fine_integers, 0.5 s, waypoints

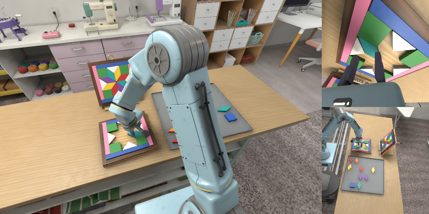R 452 160 924, 9 -9 -99, -73 67 -13, 40. Base. Head -17 45. Camera 18 161 1506, 68 -21 -71, -29 -96 0
45240,16049,92388,-12475,28248,-1877,3953,0,0,0,-2975,7837

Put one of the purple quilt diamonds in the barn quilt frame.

49475,-1618,94051,-14618,27495,-1034,3954,-2,6,0,-2978,7838
